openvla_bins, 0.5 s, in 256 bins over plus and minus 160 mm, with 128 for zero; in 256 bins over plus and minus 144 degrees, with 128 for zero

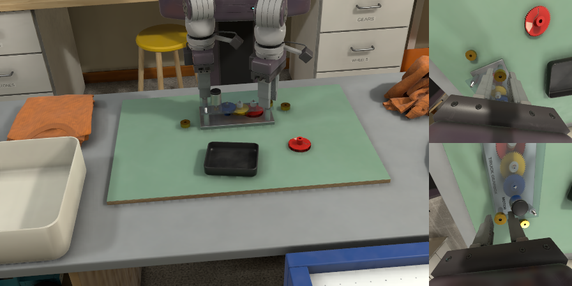R -27 -141 1289, 4 80 59, 11 59 -80, 32. L 134 -110 1235, 4 80 59, -50 53 -68, 32. Base. Camera 1493, -5 -80 -59

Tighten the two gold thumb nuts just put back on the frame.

128 128 129 126 82 94 88 128 128 128 125 82 94 86 128 128 128
